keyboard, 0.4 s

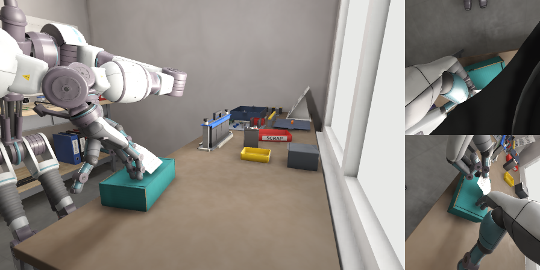R -234 265 526, 6 96 -28, 47 22 86, 119, tips 22 -29 142, 31 148 143, 6 146 144. L -231 222 682, 89 45 -8, 46 -88 14, 0, tips 21 -50 152, 27 -64 155, 9 -55 78. Base. Camera 364, 0 26 97, 100 0 0

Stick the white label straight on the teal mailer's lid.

R> index -1 -2 0 L> d3 r2 s1 thumb -1 3 1 index -1 -3 2 middle 0 -1 0
